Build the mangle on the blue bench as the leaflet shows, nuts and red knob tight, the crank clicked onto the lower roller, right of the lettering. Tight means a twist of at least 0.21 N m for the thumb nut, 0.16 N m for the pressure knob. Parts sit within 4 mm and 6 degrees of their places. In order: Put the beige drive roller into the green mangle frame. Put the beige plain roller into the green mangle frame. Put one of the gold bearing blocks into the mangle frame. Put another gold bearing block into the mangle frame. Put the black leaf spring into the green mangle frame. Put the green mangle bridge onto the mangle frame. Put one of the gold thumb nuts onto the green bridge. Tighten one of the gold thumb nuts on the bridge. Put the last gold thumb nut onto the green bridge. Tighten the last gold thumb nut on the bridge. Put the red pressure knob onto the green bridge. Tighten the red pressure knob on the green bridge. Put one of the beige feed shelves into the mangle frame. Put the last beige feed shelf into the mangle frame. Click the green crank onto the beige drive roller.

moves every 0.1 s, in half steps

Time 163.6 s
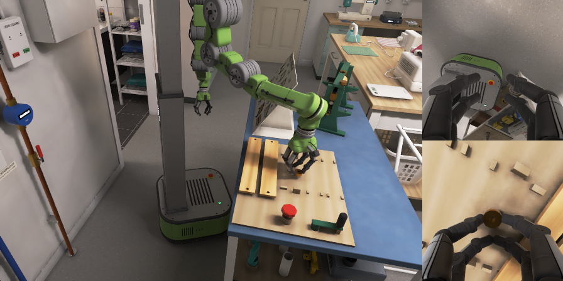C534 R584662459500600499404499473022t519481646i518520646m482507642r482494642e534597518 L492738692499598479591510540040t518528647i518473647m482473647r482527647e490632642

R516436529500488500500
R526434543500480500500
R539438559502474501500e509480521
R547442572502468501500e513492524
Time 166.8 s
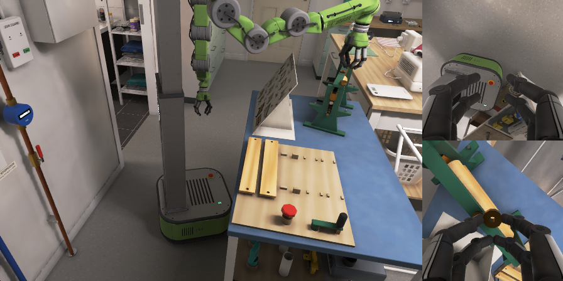C534 R658604570500600500545500411022t519481646i518520646m482507642r482494642e584557558 L492738692499598479591510540040t518528647i518473647m482473647r482527647e490631642

hold
hold
R497500498
R498500496
hold
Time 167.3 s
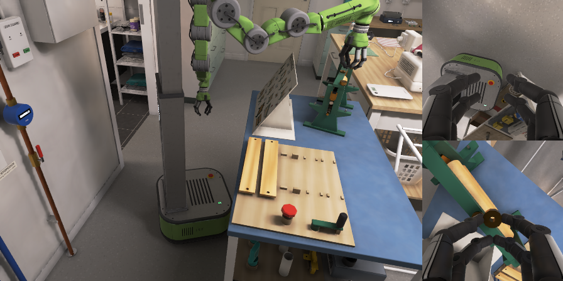C534 R659605570500600500545500410022t519481646i518520646m482507642r482494642e584558557 L492738692499598479591510540040t518528647i518473647m482473647r482527647e490631642

hold
hold
B501503500
B506513500
B512527500
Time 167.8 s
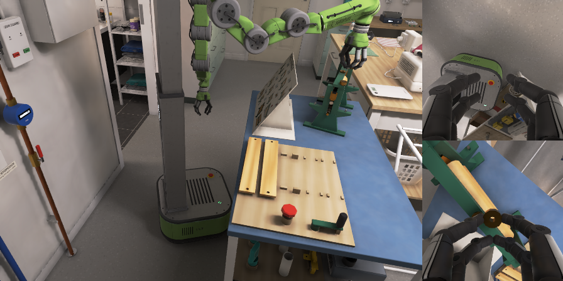C534 R659605571500600501545500410022t519481646i518520646m482507642r482494642e584558560 L493737693499598480591509540040t518528647i518473647m482473647r482527647e490632644

B518540500
B522548500
B524553500
R498498503 B524554500
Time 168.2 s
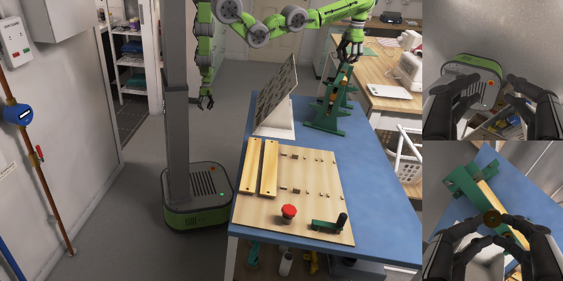C534 R662605589500600500545500410022t519481646i518520646m482507642r482494642e588558580 L496738711499598479591510540040t518528647i518473647m482473647r482527647e494631665

B522550500
Rt500513495i500484495m500497499 B519541500
B513528500
B506514500
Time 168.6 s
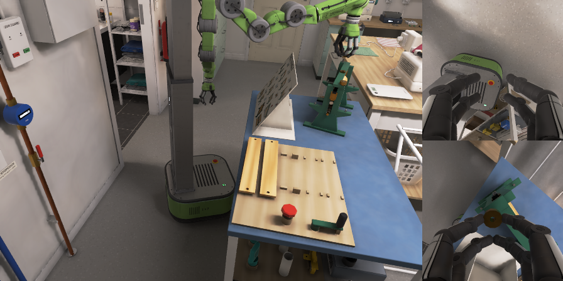C534 R667604613500600500545499410022t519482646i518520646m482507642r482494642e592558598 L501738734499598479591510540040t518528647i518473647m482473647r482527647e498631683

hold
hold
hold
hold
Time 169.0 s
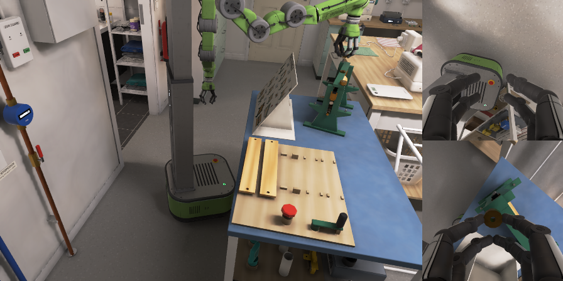C534 R667605611500600501544500410022t519482646i518520647m482507642r482494642e592558599 L501737733499598480591509540040t518528647i518473647m482473647r482527647e498631684

hold
hold
hold
hold
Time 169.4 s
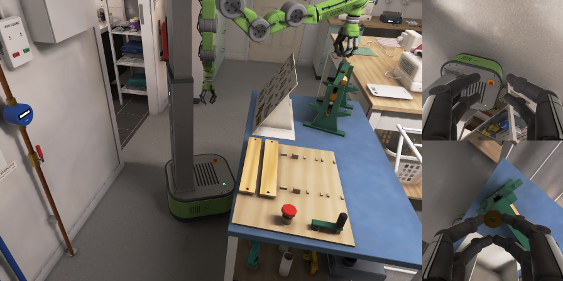C534 R667605613500600500545500411022t519482646i518520647m482507642r482494642e592558600 L501738734499598479591510540040t518528647i518473647m482473647r482527647e498631684

hold
hold
R495504497
R493510495498500499500
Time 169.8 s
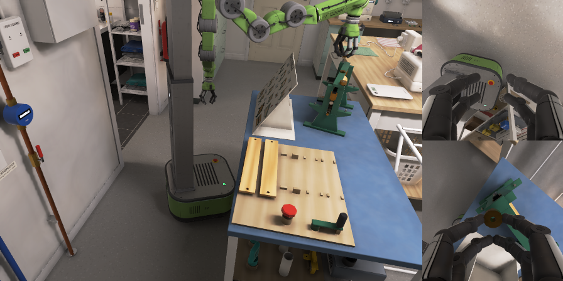C534 R667605612500600500545500410022t519482646i518520647m482507642r482494642e592558600 L501738734499598479591510540040t518528647i518473647m482473647r482527647e498631684

R493516495
R494516498498500499500
R495514497
R497514498
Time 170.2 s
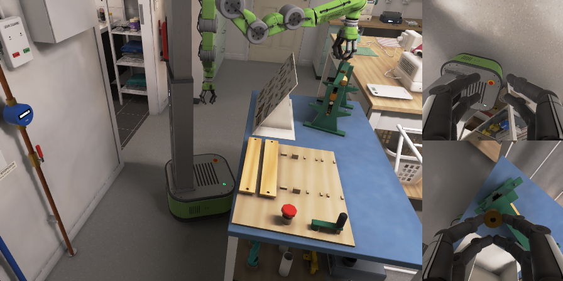C534 R666608612501600499545499411022t519482646i518520647m482507642r482494642e591561600 L501738734499598479591510540040t518528647i518473647m482473647r482527647e498631684

R498514496
R498514496
hold
R496502495
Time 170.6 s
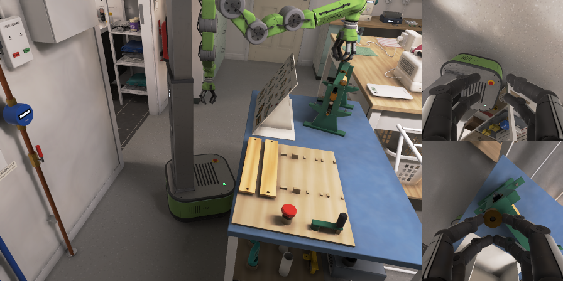C534 R666610612501600499545499411022t519482646i518520646m482507642r482494642e591562600 L501738734499598479591510540040t518528647i518473647m482473647r482527647e498632684

hold
hold
R495500504500548500500t500514495i500480493m500494498r500506498
R495500511500596500500t500520491i500471487m500486493r500514493
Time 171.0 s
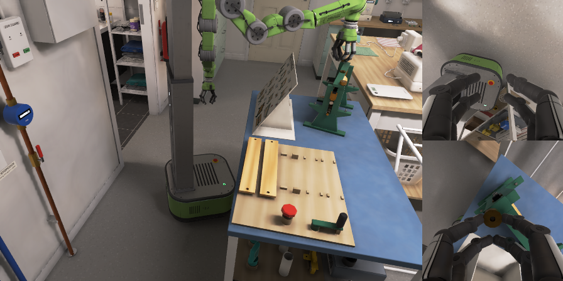C534 R666610612501600499534499406022t519481646i518520646m482507642r482494642e591563600 L501738734499598479591510540040t518528647i518473647m482473647r482527647e498631684

R498500516500618500500t500521490m500485492
R503500517500622500500t500522490i500471487m500485492r500514492
R506500516500622500500t500521491i500472488m500486493r500513494
R511500512500620500500
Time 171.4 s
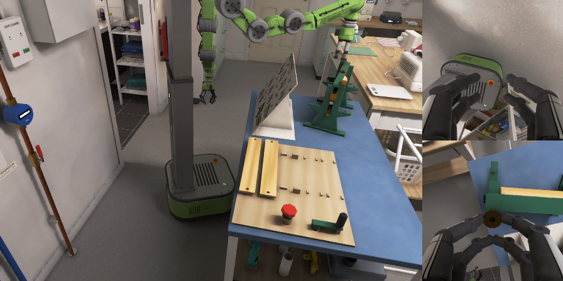C534 R667610616500600498450499413021t519482646i518519646m482505642r482495641e593567602 L501738734499598479591510540040t518528647i518473647m482473647r482527647e498631684

R515500510500620500500i500473489m500488494r500512494
R517500507500620500500t500519492i500474489r500511494
R519500501500620500500t500518493i500474490m500490495r500510495
R520500497500622500500t500517493i500476490m500491496r500509496
